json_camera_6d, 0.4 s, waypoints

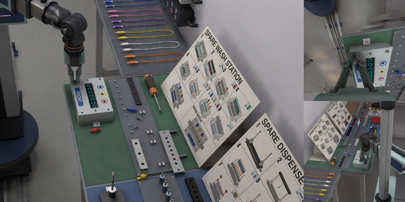R -281 -82 1681, -9 74 66, 98 -3 17, 7. Base. Camera 1137, 9 -74 -66
{"arm": {"position": [-0.281, -0.082, 1.681], "rotation": [-0.150, -0.669, 0.728, 0.985, -0.034, 0.171], "gripper": 0.007}, "base": [0.000, 0.000, 0.000]}

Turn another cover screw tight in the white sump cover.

{"arm": {"position": [-0.283, -0.082, 1.681], "rotation": [0.768, -0.376, 0.519, 0.635, 0.554, -0.539], "gripper": 0.000}, "base": [0.000, 0.000, 0.000]}
